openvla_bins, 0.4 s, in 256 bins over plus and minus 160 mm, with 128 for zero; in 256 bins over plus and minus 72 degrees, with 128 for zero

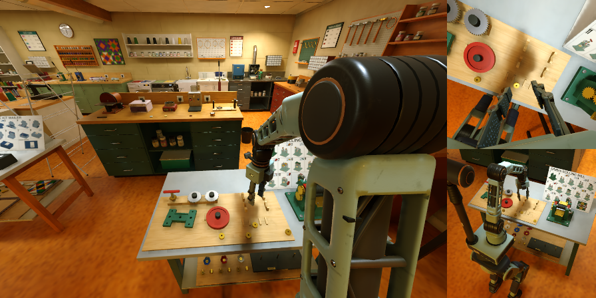R 142 205 644, 3 85 53, 74 -38 56, 52. Base. Camera 678, 0 -84 -54

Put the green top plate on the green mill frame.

53 144 135 127 111 117 96 128 128 128
